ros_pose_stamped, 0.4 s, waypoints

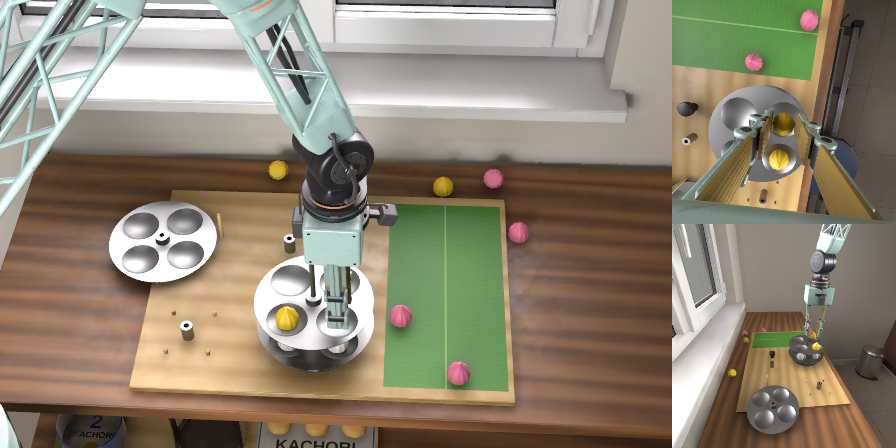R 375 -537 152, 0 0 -100, -100 1 0, 37. Base. Camera -663 -647 1509, 66 7 -75, 8 -100 -2
pose: {position: {x: 0.3750, y: -0.5369, z: 0.1521}, orientation: {x: -0.704, y: 0.710, z: -0.002, w: 0.000}}
gripper: {position: 0.0371}
base: {forward: 0.0000, left: 0.0000, turn_left: 0.000}

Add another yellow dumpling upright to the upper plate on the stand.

pose: {position: {x: 0.3753, y: -0.5372, z: 0.1351}, orientation: {x: -0.704, y: 0.710, z: -0.002, w: 0.000}}
base: {forward: 0.0000, left: 0.0001, turn_left: 0.000}
